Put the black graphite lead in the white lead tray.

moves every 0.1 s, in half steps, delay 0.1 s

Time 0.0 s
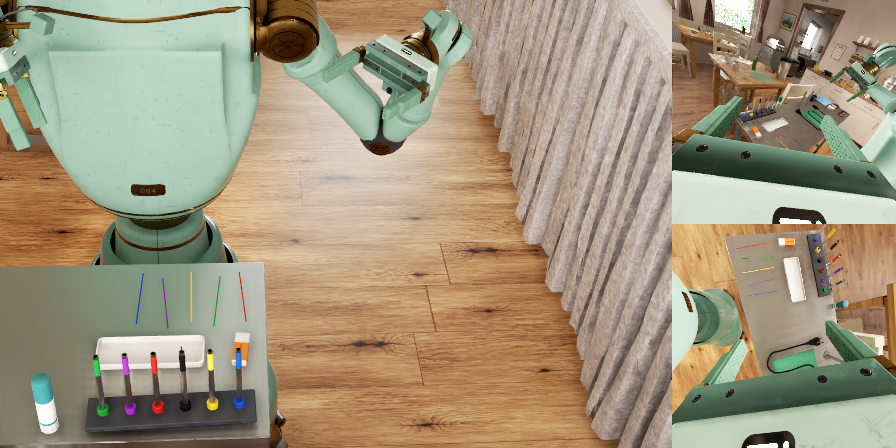C538 R401701557534590474508469405110e318685564 L517694579434507426425488565110e534753650

hold
L493504489502498498500
L485510471505498495490
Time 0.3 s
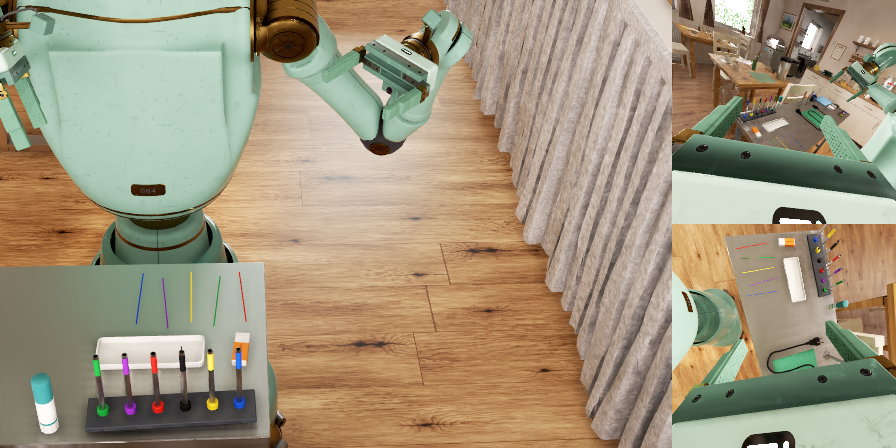C538 R401701557534590474508469405110e318685564 L517695578434507425425488565110e534753650

L479518441510496492500
L477524413516494488487
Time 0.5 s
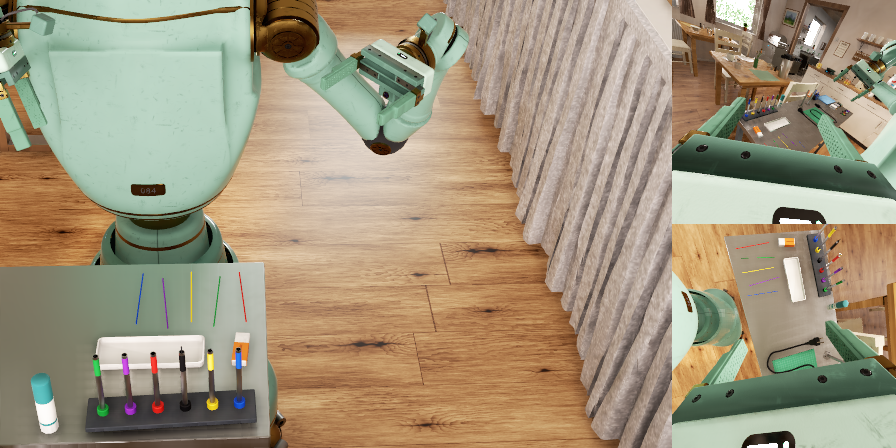C538 R401701557534590474507469405110e318685563 L514696572435512425424488564100e537751649

L470530400517492486500
L464530402515492486490
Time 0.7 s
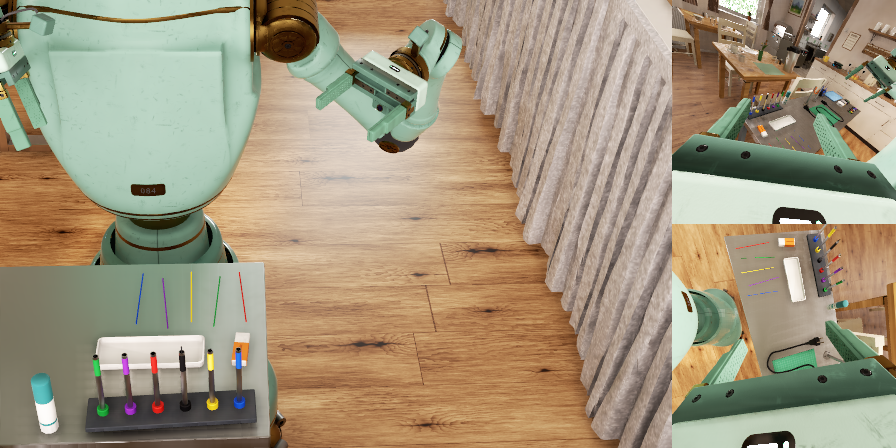C538 R401701556534590474507469405110e318685563 L511700562437520425422487561089e543747645

L452530406513492487500e547462444
L444532412514492489489e543458435
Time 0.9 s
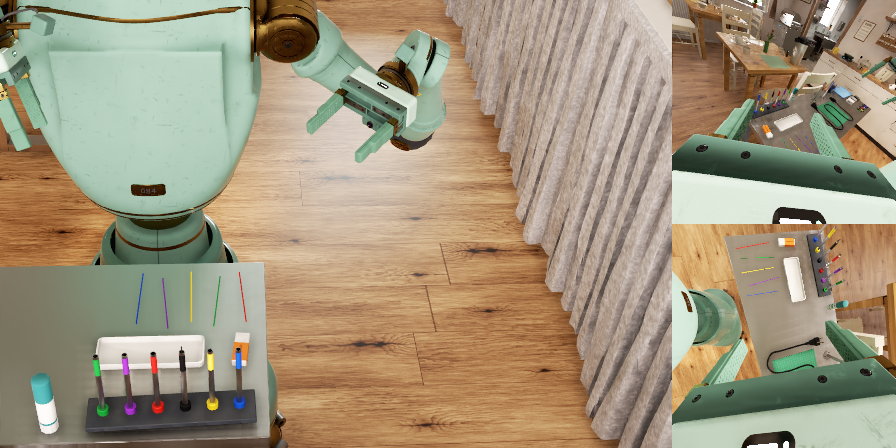C538 R401701556534590473507469405110e318685563 L506703551440527425420488559079e548743639

L435534420514492489500e540452430
L427536428514492489490e536448422
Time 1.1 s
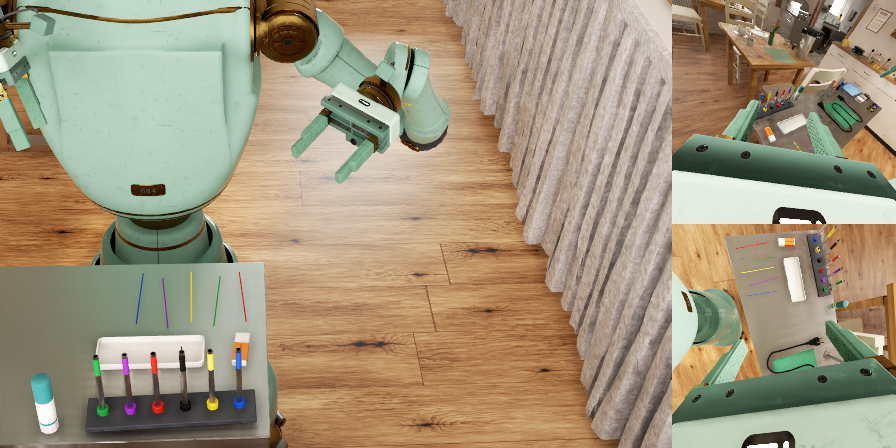C538 R401701556534590473507469405110e318685563 L499707542443534425418488557068e552738632

L421540440515492486500e523452411
L417544449517492486489e504466397
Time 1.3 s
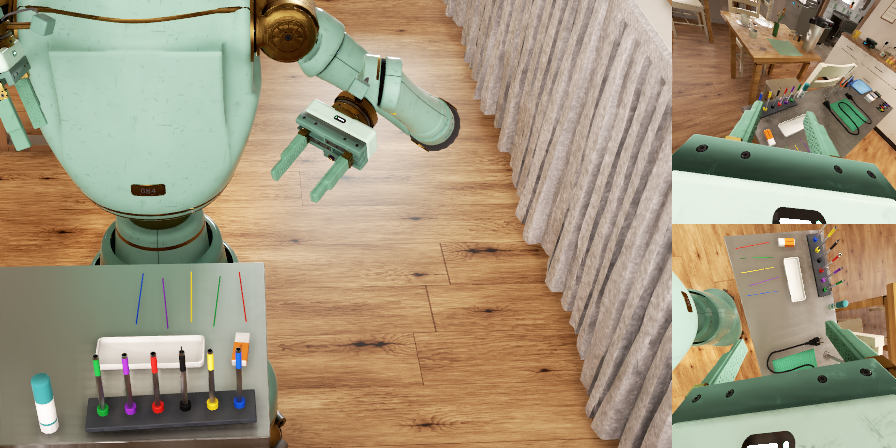C538 R401701556534590473507469405110e318684563 L491711536447541426417489554058e555733622

L422546444517490486500e481484385
L433546431515490486490e461496382
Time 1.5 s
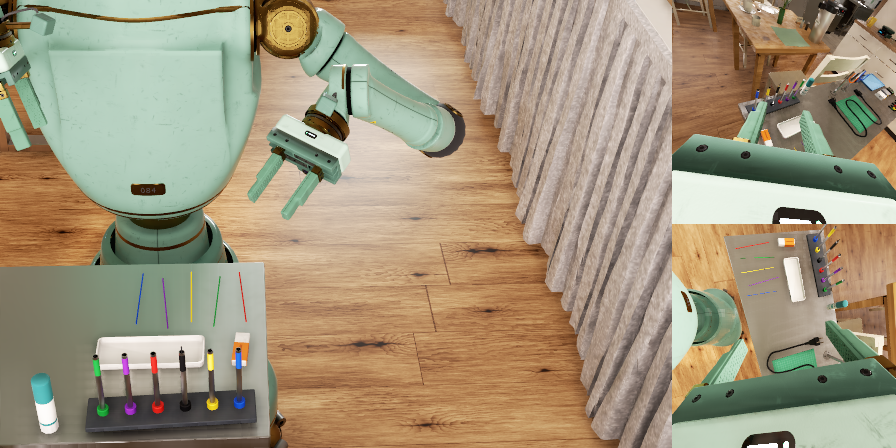C538 R401701556534590473507469405110e318684564 L482716530451548427414490550047e553731610

L442546423517492484500e448498385
L443548420519492483489
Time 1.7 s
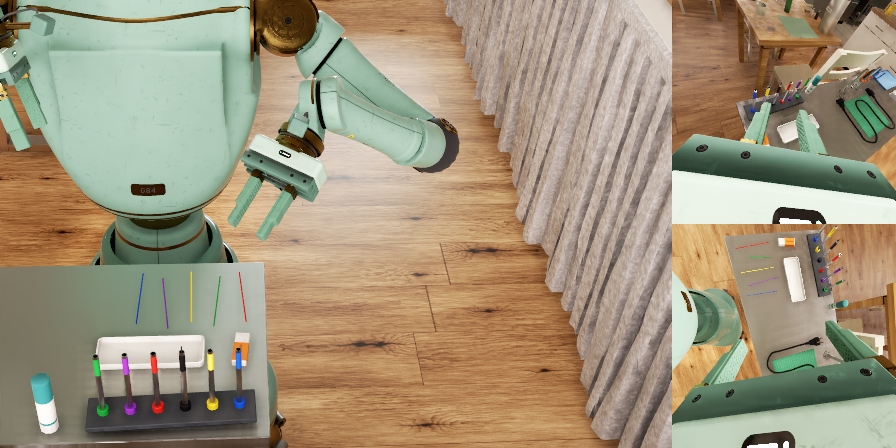C538 R401701556534590474508469405110e318685563 L476721521456555429412492547037e548731598

L443552420521492483500
L446556424521492483500e445468410
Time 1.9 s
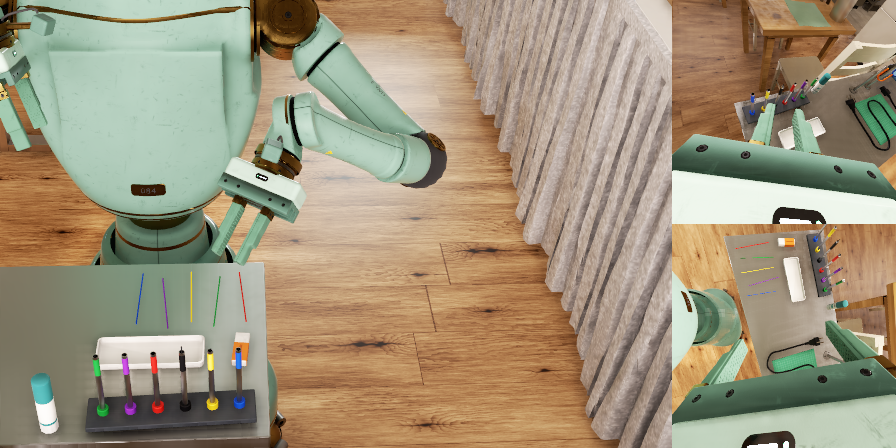C538 R401701556534590473507469405110e318684563 L470727513462563432411494544026e541730588

L456556432521490483500e458450421
R500498502 L469550445519490483500e465446436
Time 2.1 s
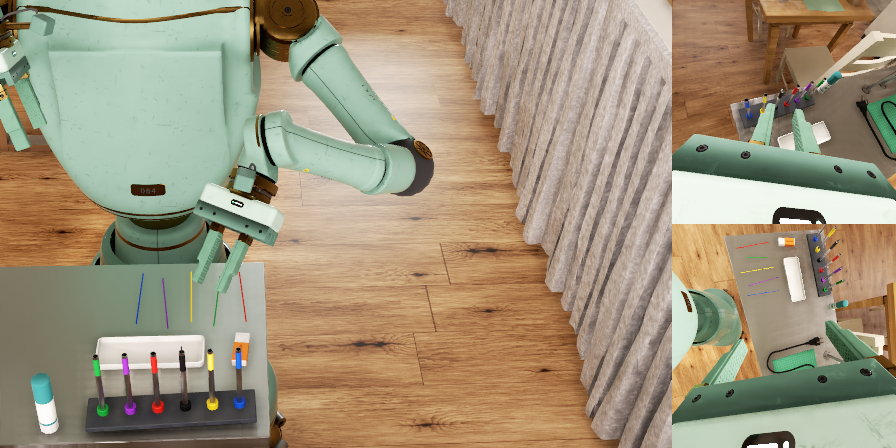C538 R400701556534590474507469405110e318685563 L465733505468570436409496541026e536725579

L482538463515492486500e473458455
L489524480510496492500e481470471
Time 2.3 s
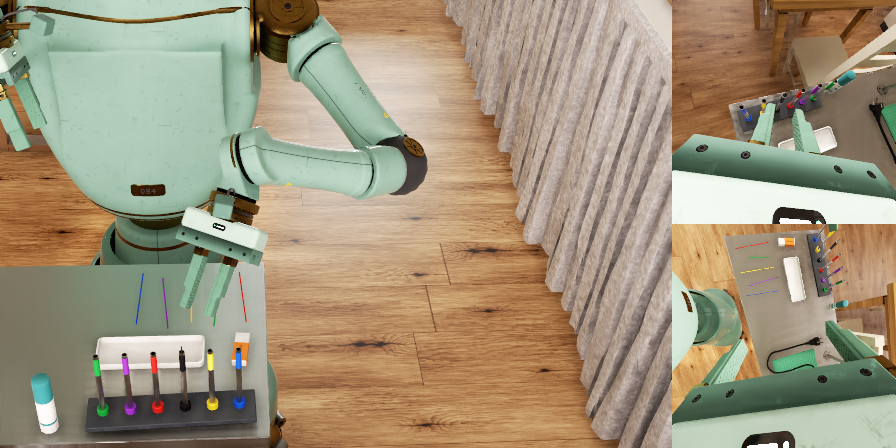C538 R401701556534590474507469405110e318684563 L463738501474575439408499538026e533720574

L496512491507498494500e493480485
L499504496e498486492
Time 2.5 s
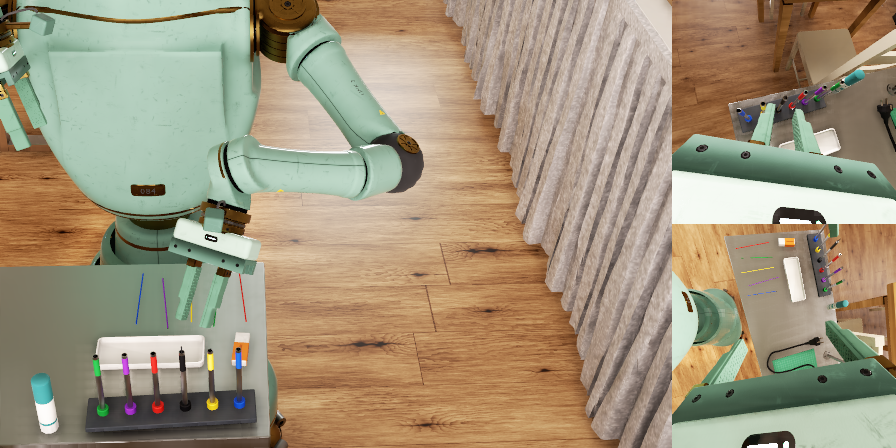C538 R401701556534590474508469405110e318684563 L462739500476577441407500538026e532718572

Le503488497
L500500500
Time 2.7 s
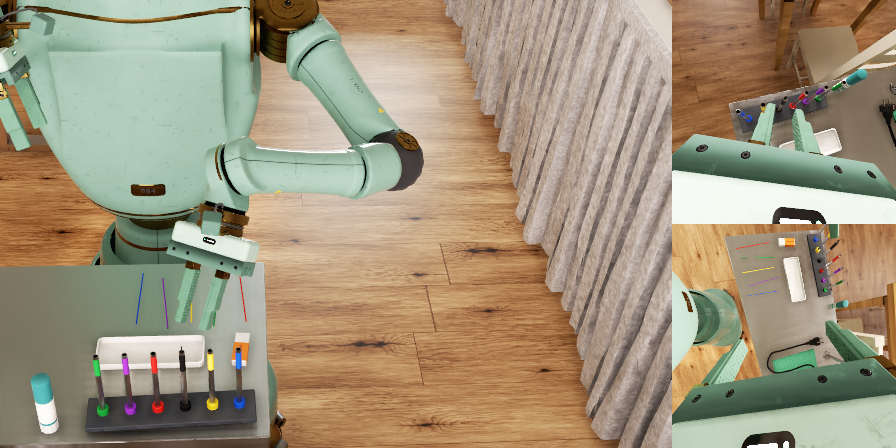C538 R401701557534590474508469405110e318685563 L462739499477578442407500538026e532717572

hold
Le502494500
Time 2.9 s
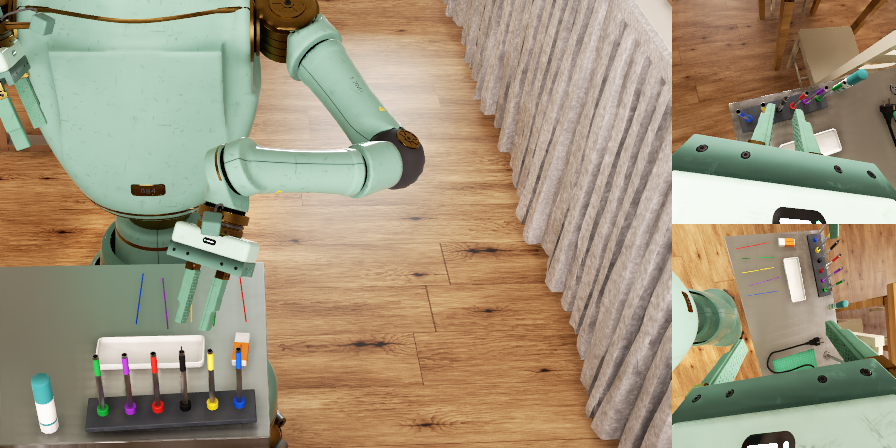C538 R401701557534590474507469405110e318685563 L462740499477578442407500537026e533716572

hold
hold
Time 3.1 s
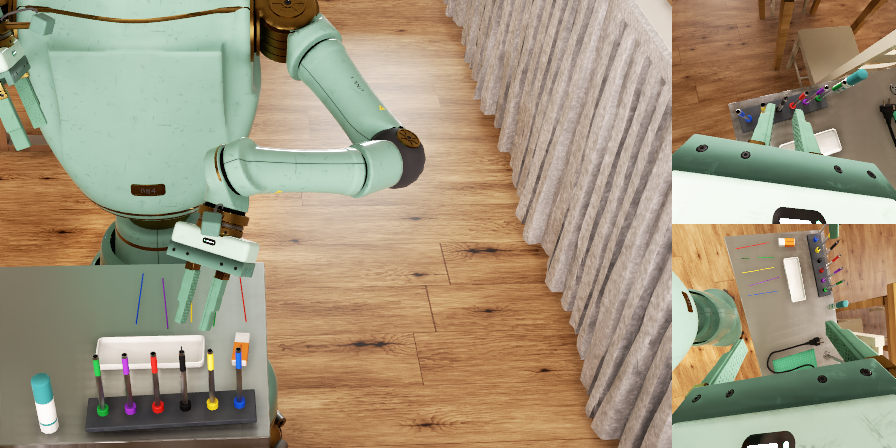C538 R401701557534590474507469405110e318685564 L462739499477578442407500538026e533716572

L500502500500500500497
L496506493
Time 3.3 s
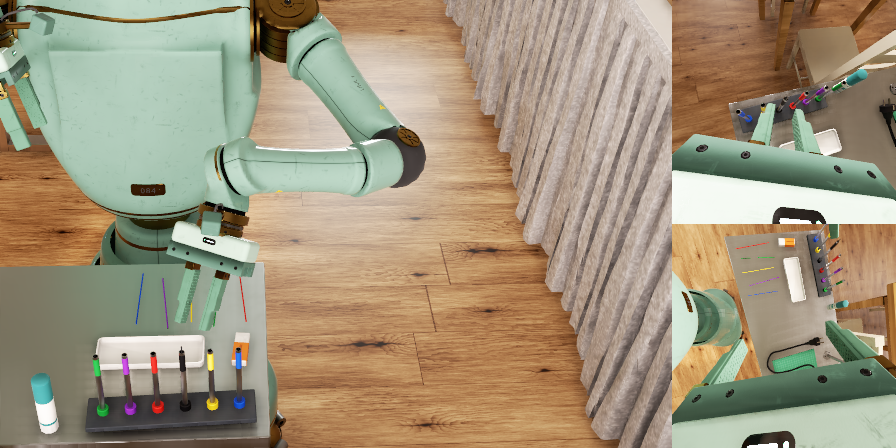C538 R401701557534590474507469405110e318685564 L462740499477578442407500538023e533716572

L491512486500500500497e492496492
L487518480e489490488
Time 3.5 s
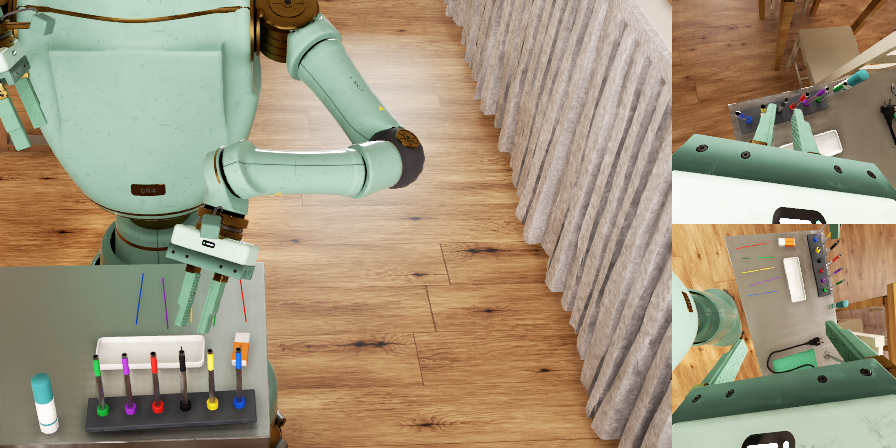C538 R401701557534590474507469405110e318685563 L461741498477578442407500538020e532715571

L489518480500500500497e488496490
L493514485
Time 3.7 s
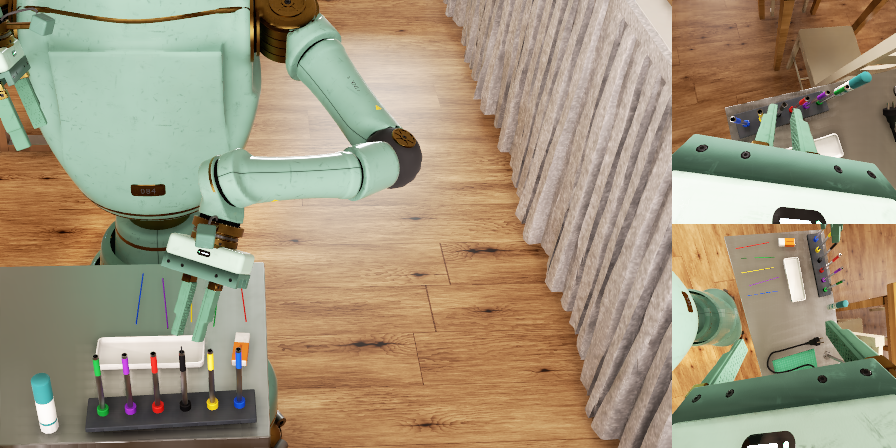C538 R401701556534590474507469405110e318684563 L460743495477578442407500538017e530715570

L496510491500500502497
L497506495
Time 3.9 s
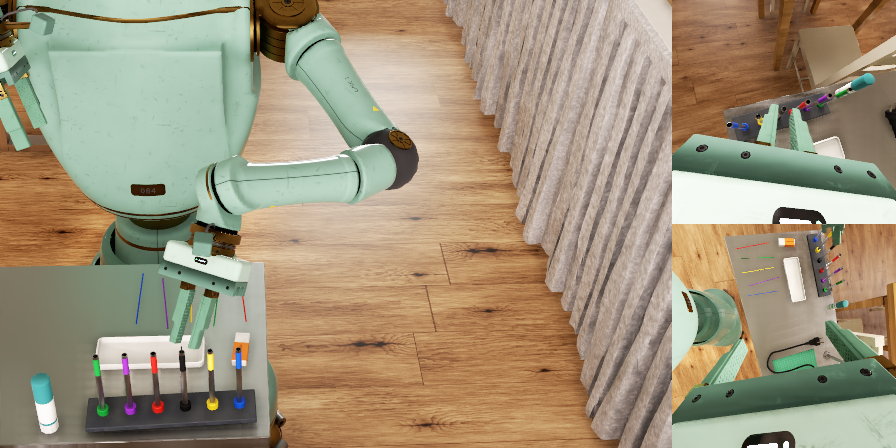C538 R401701557534590474508469405110e318685563 L460744494476578442407500538014e530716569

L498502498
L500500500
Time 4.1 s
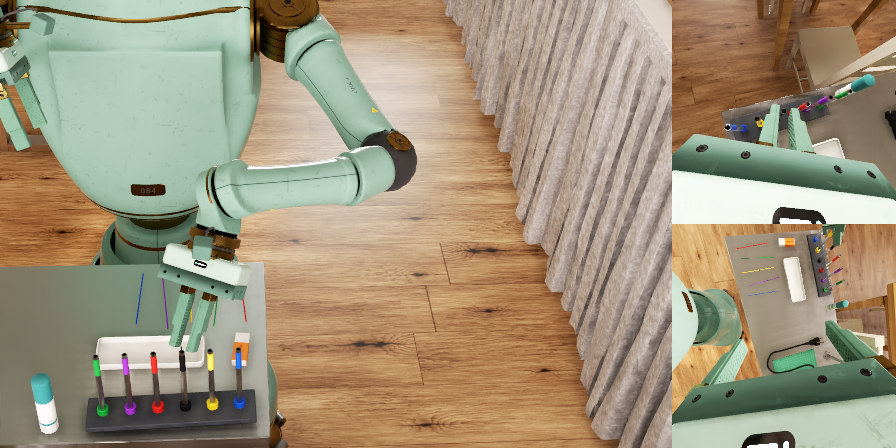C538 R401701557534590474508469405110e318685564 L459745494476578442407500538014e529716569

hold
L500500500500500500497
hold
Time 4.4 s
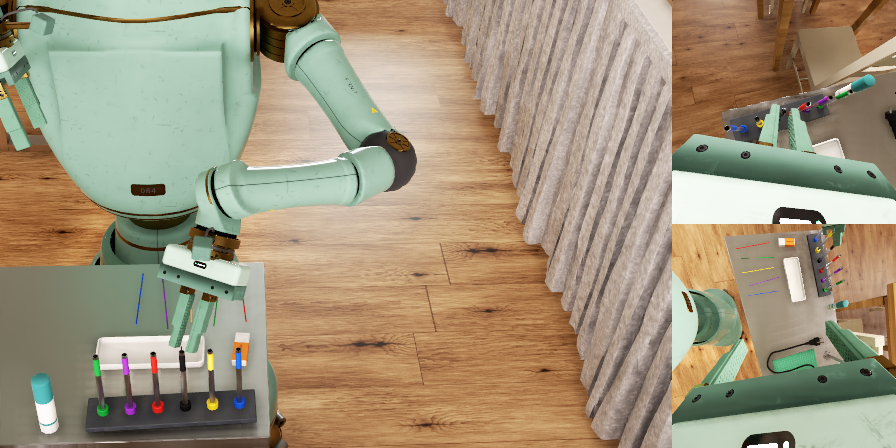C538 R401701557534590474507469405110e318685564 L460745494476578442407500538011e529716569

L500498502500500498497
L500498502
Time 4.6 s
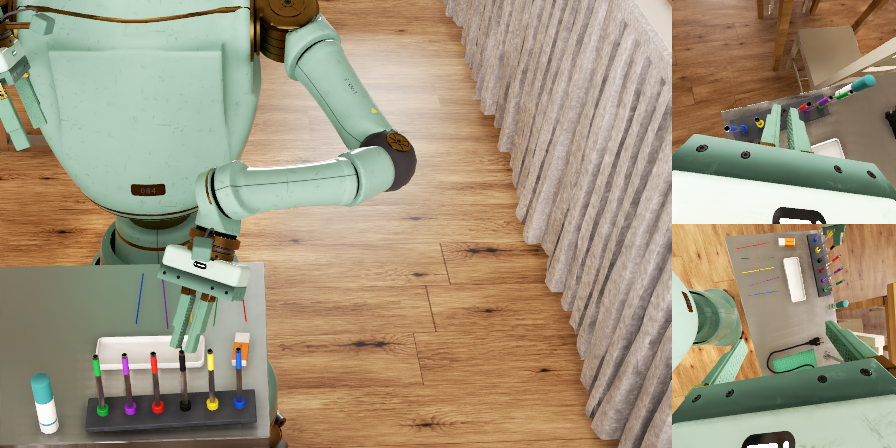C538 R401701556534590474507469405110e318685564 L459745494476578442407500538006e529716569

L500498500500500500497
hold
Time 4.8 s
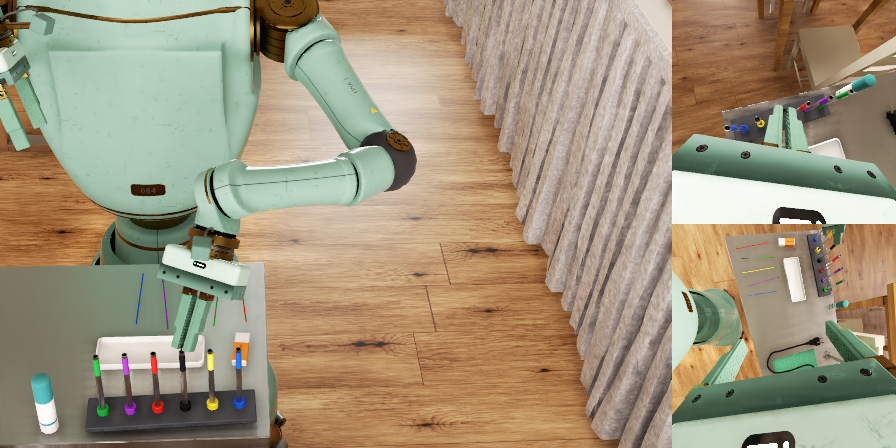C538 R401701557534590474507469405110e318685564 L460745494477578442407500538001e529716569

hold
hold
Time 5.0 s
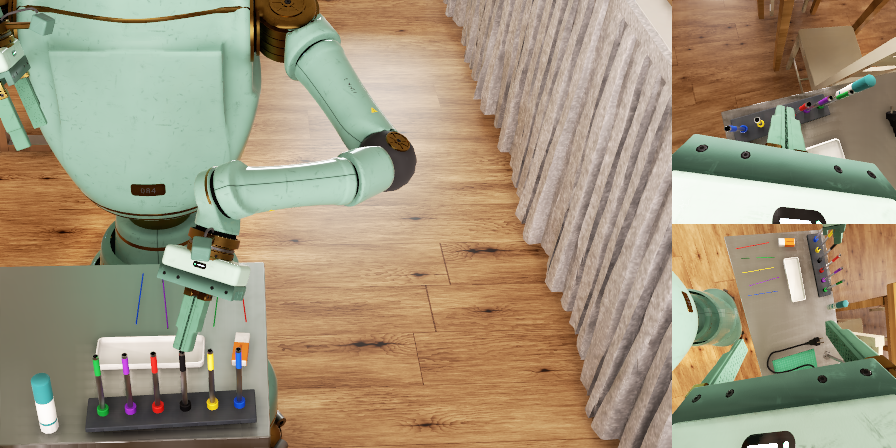C538 R401701557534590474507469405110e318685564 L459745494476578442407500538001e529716569

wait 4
L501498504
hold
hold
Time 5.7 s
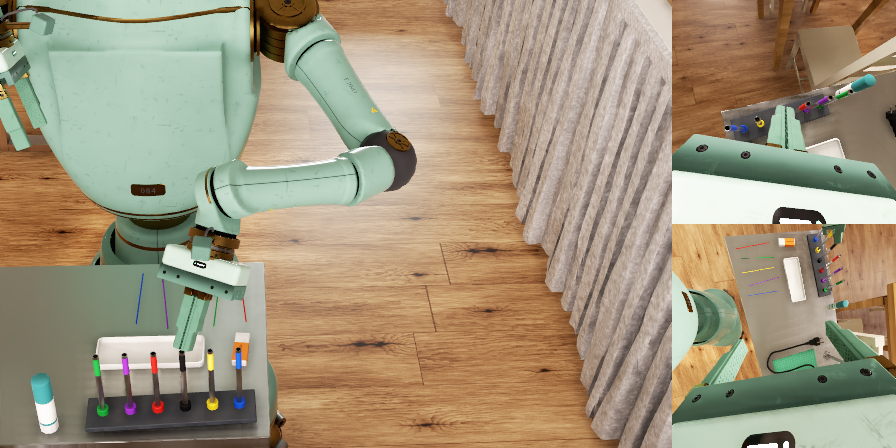C538 R401701557534590474508469405110e318685564 L460745494476578442407500538001e529716569

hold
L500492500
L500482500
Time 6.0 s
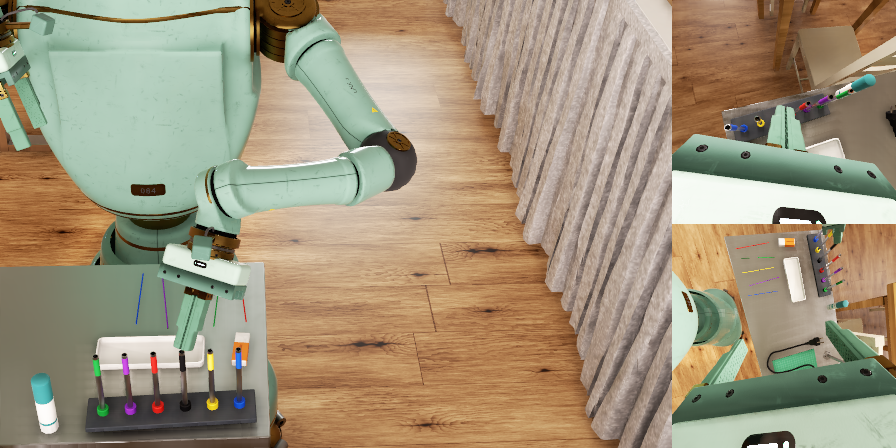C538 R401701556534590474507469405110e318685564 L460744494476578442407500538001e529715569

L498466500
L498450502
